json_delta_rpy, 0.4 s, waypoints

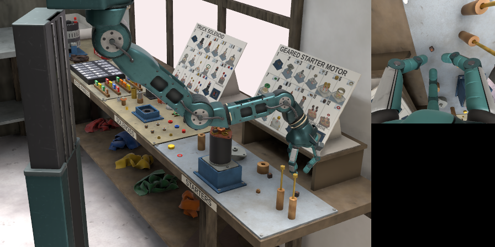R 644 107 108, 0 0 -100, -100 5 0, 31, tips 0 -22 152, 24 14 152, -19 11 153. Base. Camera 374 -1474 951, -5 91 -40, 100 6 0

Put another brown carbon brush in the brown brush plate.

{"arm": {"position": {"x": 0.0, "y": 0.0, "z": -90.6}, "rotation": {"roll": 0.1, "pitch": -0.2, "yaw": 0.0}, "index": {"index_x": -0.1, "index_y": -0.6, "index_z": -0.1}, "middle": {"middle_x": -0.3, "middle_y": 0.4, "middle_z": 0.9}}}
